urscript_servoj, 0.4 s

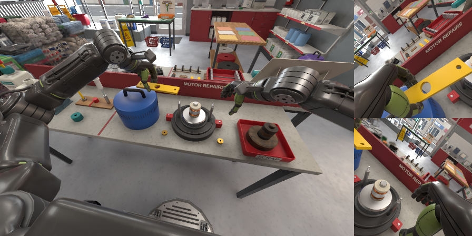R joints 91 52 -77 120 61 -66 57, 498 -117 208, 16 16 -97, 93 31 20, 72, tips 15 3 124, 21 90 125, 4 90 125, -13 91 121, -27 91 109. L joints 82 53 -59 109 64 -83 46, 532 215 233, 9 -7 -99, -99 10 -9, 34, tips 15 -21 124, 24 -70 126, 7 -70 125, -10 -43 56, -22 -42 51. Torso joints 355. Base. Camera 101 15 522, 66 13 -74, 19 -98 0
servoj([1.5800, 0.9000, -1.3519, 2.0959, 1.0703, -1.1598, 0.9870]) # right
rq_move(64) # right
set_thumb([0.015, 0.003, 0.124]) # right
set_index([0.021, 0.090, 0.125]) # right
set_middle([0.004, 0.090, 0.125]) # right
set_ring([-0.013, 0.091, 0.121]) # right
set_little([-0.027, 0.091, 0.109]) # right
servoj([1.4299, 0.9235, -1.0310, 1.9051, 1.1226, -1.4478, 0.8017]) # left
rq_move(164) # left
set_thumb([0.015, -0.021, 0.124]) # left
set_index([0.024, -0.070, 0.126]) # left
set_middle([0.007, -0.070, 0.125]) # left
set_ring([-0.010, -0.043, 0.056]) # left
set_little([-0.022, -0.042, 0.051]) # left
set_torso([0.355])
set_base([0.000, 0.000, 0.0000])

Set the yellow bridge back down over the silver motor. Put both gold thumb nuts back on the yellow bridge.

servoj([1.5509, 1.2155, -1.3006, 2.2436, 1.1421, -1.0715, 0.7936]) # right
set_index([0.021, 0.091, 0.125]) # right
set_ring([-0.012, 0.092, 0.122]) # right
set_little([-0.027, 0.092, 0.108]) # right
servoj([1.4516, 0.6487, -1.1110, 1.8196, 0.9978, -1.5727, 1.0078]) # left
rq_move(204) # left
set_thumb([0.019, -0.049, 0.116]) # left
set_index([0.022, -0.055, 0.122]) # left
set_middle([0.006, -0.058, 0.121]) # left
set_ring([-0.010, -0.043, 0.055]) # left
set_little([-0.021, -0.042, 0.052]) # left
set_base([0.000, 0.000, 0.0002])
